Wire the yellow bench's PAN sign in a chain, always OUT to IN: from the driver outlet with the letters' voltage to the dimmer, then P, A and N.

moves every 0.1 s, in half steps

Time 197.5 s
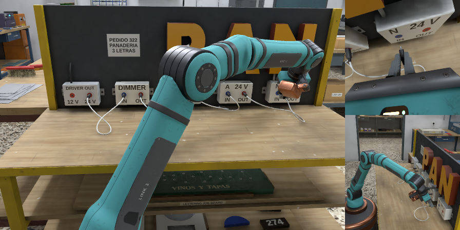C521 R615590536497584554600500507011

R496496518
R496496528
R495498531
R497496527
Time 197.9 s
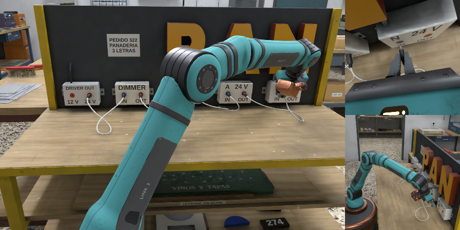C521 R614591540497584554600500506011

R497496520
R499494516
R498496514
R498496514
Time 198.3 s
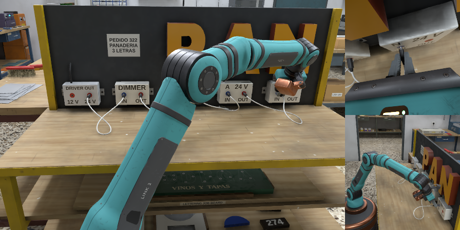C521 R614590543497584554600500506011

R499496516503500500500
R499498518504500499500
R500498520507500500500
R499498518
